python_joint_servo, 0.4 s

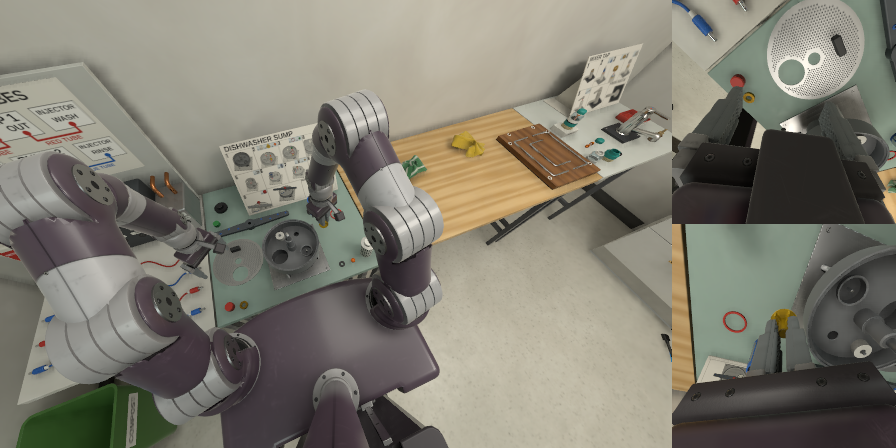R joints -10 26 25 106 0 22 -19, 409 -131 1008, 1 0 -100, -48 88 0, 12. L joints 10 24 22 114 0 21 35, 385 246 1020, -1 0 -100, 71 -70 0, 94. Torso joints 830. Base. Camera 6 -23 1690, 47 -18 -86, -36 -93 0
right.servo_j([-0.167, 0.454, 0.435, 1.858, -0.007, 0.386, -0.328])
right.gripper.move(0.012)
left.servo_j([0.176, 0.416, 0.377, 1.988, 0.003, 0.366, 0.615])
left.gripper.move(0.094)
torso.move(0.830)
base.move(0.000, 0.000, 0.000)

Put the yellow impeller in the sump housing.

right.servo_j([-0.411, 0.360, 0.455, 1.958, 0.005, 0.369, -0.103])
right.gripper.move(0.000)
left.servo_j([0.176, 0.417, 0.375, 1.986, 0.005, 0.368, 0.613])
